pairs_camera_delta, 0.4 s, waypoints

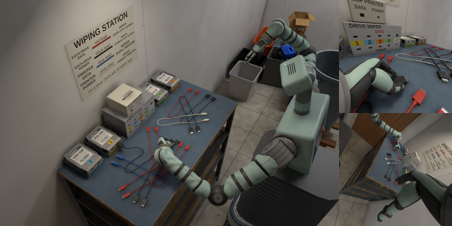R 480 -309 1559, -9 58 81, -85 38 -36, 81, tips 13 -10 103, 18 89 104, 3 90 105. L 3 150 1417, 52 9 85, 72 50 -49, 8, tips 14 -24 104, 13 -53 105, 6 -37 56. Base. Camera 1132, 0 -70 -71

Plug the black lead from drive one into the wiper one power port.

R: position x=+0 y=+0 z=+0 rotation rx=+0.1 ry=+0.0 rz=+0.0 thumb thumb_x=+0 thumb_y=+0 thumb_z=+0 | L: position x=-17 y=-48 z=-55 rotation rx=-0.1 ry=-2.5 rz=-2.8 grip=-8 thumb thumb_x=+0 thumb_y=-8 thumb_z=-2 index index_x=+2 index_y=+9 index_z=-3 middle middle_x=+0 middle_y=+0 middle_z=-2 | base forward=+0 left=+0 turn_left=+0.0
